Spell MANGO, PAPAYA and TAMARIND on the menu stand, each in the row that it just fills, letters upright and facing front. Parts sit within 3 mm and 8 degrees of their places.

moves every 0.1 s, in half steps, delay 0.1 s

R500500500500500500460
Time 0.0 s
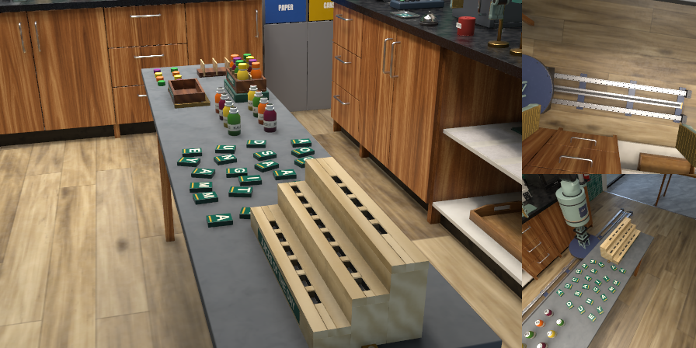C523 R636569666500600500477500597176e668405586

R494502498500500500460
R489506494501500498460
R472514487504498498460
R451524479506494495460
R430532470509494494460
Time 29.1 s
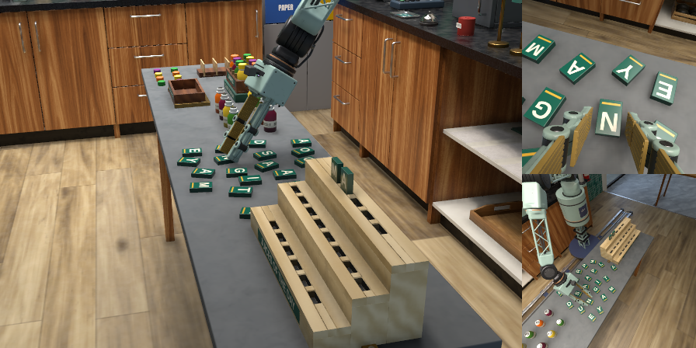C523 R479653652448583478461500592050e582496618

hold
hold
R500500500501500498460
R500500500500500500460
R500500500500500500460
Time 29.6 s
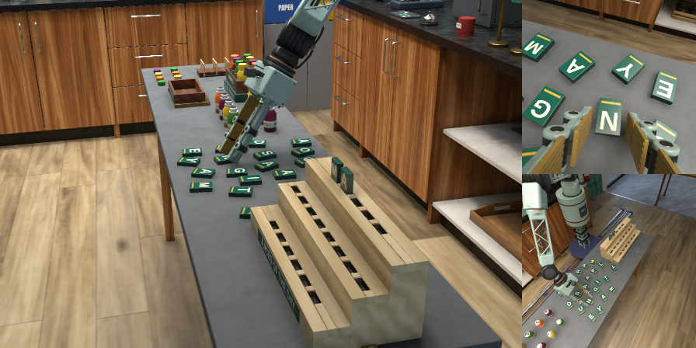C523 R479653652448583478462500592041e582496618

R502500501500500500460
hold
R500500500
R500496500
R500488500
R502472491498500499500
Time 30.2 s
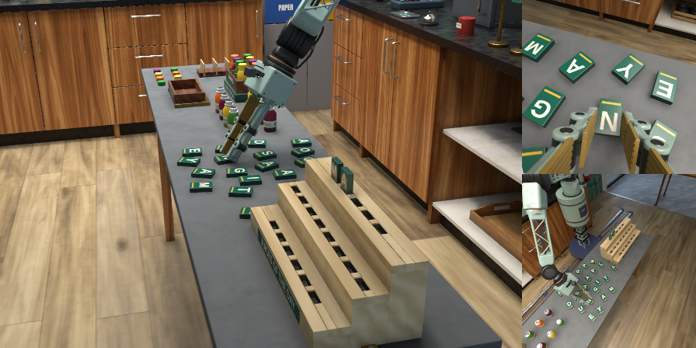C523 R479653652448583478462500592034e582495617

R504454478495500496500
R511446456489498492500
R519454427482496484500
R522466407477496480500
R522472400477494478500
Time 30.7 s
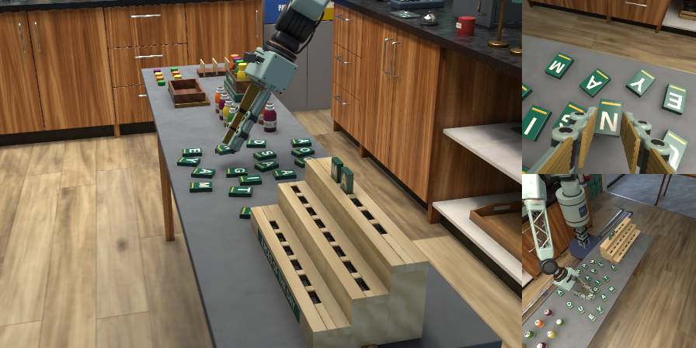C523 R482642640454584471462511592036e583484611

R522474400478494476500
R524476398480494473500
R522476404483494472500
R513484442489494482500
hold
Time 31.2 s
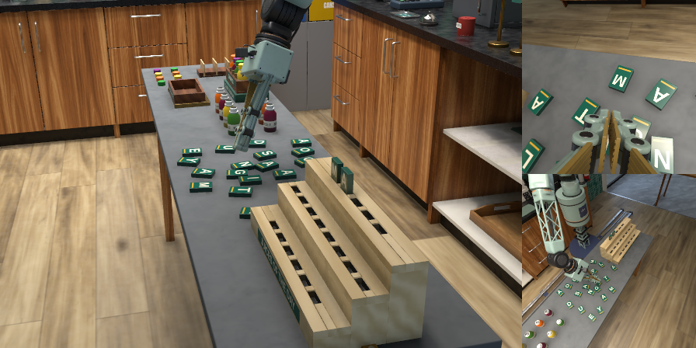C523 R488635615473586457464532588000e578478601

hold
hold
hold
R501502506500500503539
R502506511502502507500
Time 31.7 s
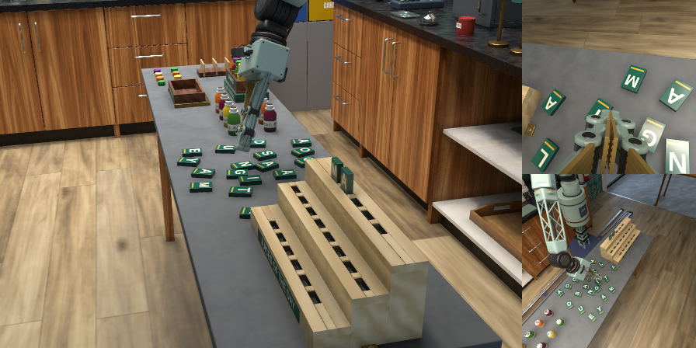C523 R488635614475586455463534586000e578480602

R504512525503502512500
R505518541507504518500
R505526556512504524500
R505526564516504525500
R508528566520506523500
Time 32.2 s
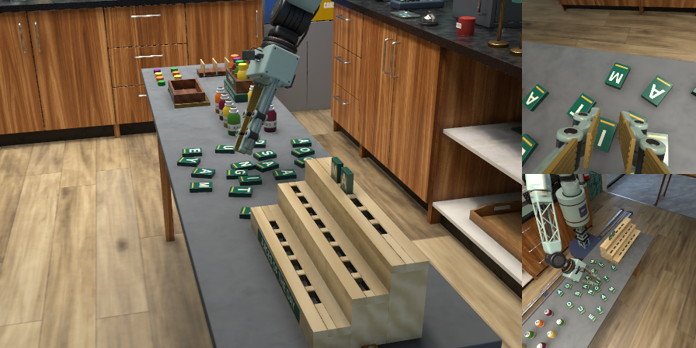C523 R489639623463584460461525589035e582480607

R507528560521506518500
R507522550520504513500
R506518539518504509500
R503512522512502504500
R500506513509502502500
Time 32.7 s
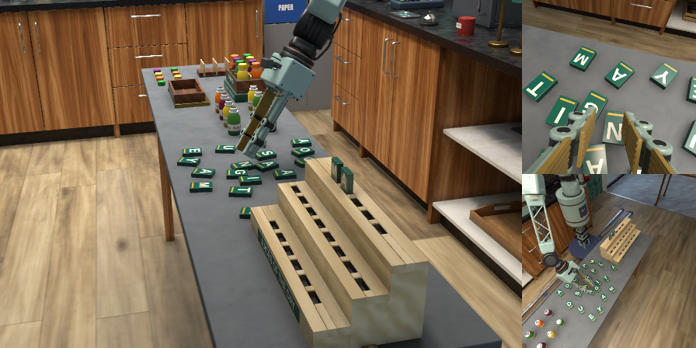C523 R491646638448582476462503592039e586480613

hold
hold
hold
R500500500
hold
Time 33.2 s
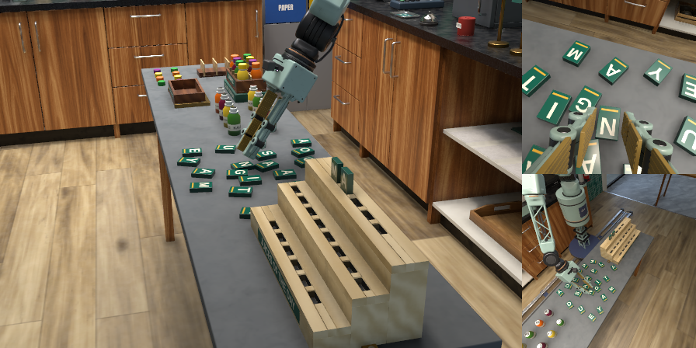C523 R491646639448583479462500593039e586480612

R500504500
R499510502
R499518502
R502526501
R502528501
R500524500
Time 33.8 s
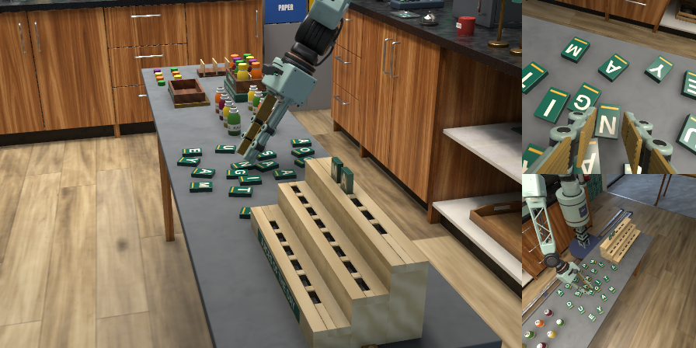C523 R491650639448583479462500593039e585483613

R500514500
R500508500
hold
hold
hold
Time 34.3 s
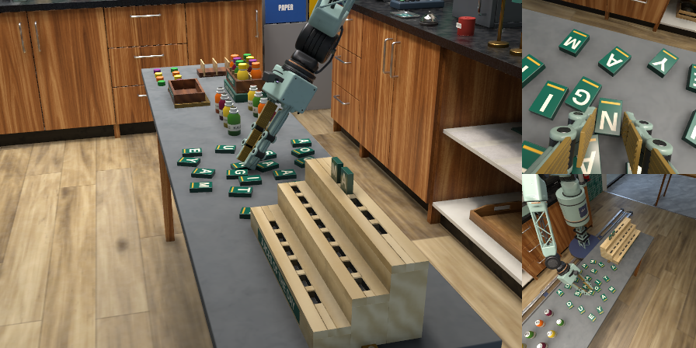C523 R491654640448583479462500593039e584486614

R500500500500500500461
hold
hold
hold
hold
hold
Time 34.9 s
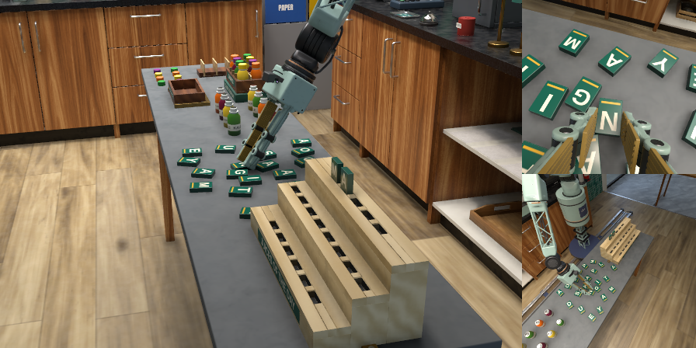C523 R491654640448583479462500593034e584486614

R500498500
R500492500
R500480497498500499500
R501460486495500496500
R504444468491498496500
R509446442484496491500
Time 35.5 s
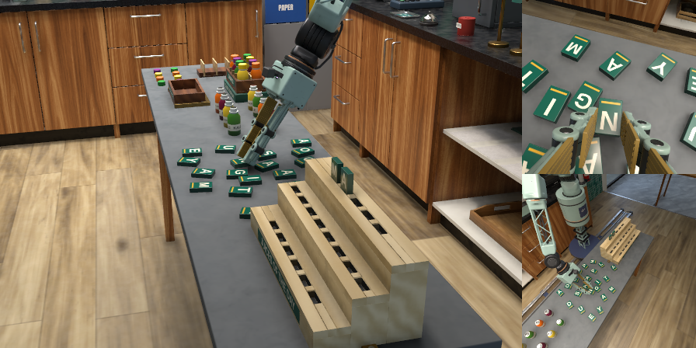C523 R491647637449583477463502593034e586479612

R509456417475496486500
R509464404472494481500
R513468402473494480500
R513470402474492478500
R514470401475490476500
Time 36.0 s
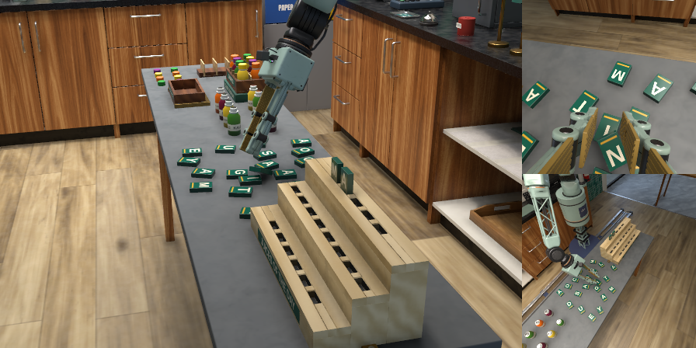C523 R494636614461583460462526589023e583472603

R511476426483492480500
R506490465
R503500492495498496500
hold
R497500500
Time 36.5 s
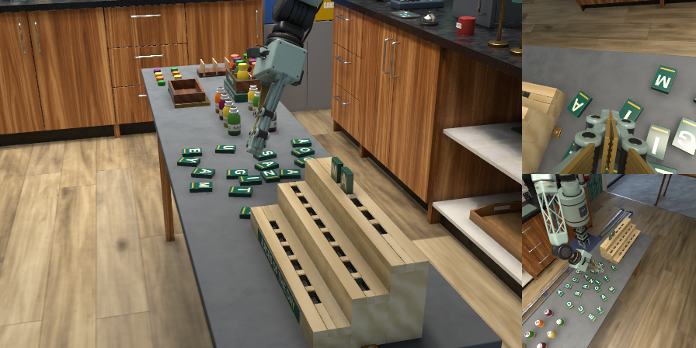C523 R496632602472583451463538585000e581471599

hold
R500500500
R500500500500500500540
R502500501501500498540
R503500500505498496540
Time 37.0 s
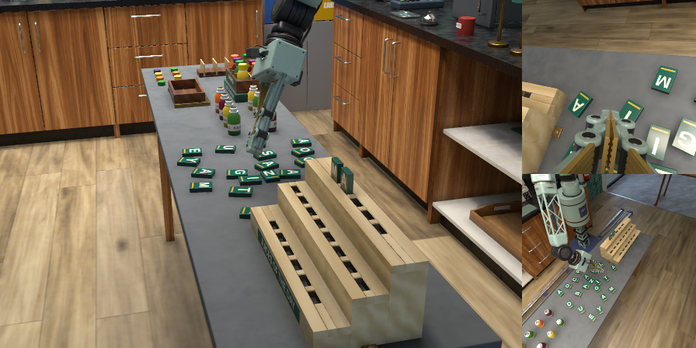C523 R496632602473583451463538585000e581472599

R511502498510498493540
R518504496517496490540
R524506498525494486527
R530508497530492483500
R530508497532492484500
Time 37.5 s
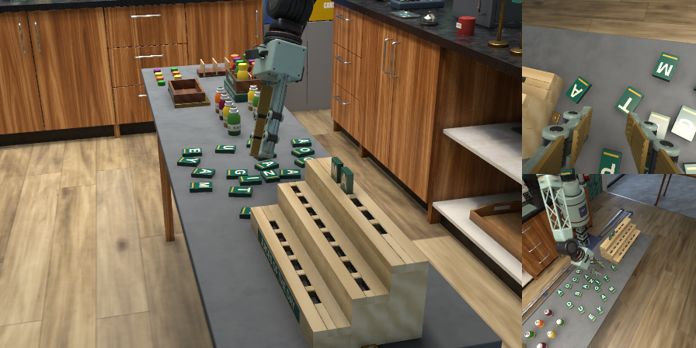C523 R502634601483592464462527588050e580465591

R532506497534490485500
R535508496535490486500
R537510497537490487500
R538512496536488492500
R541512495536486495500
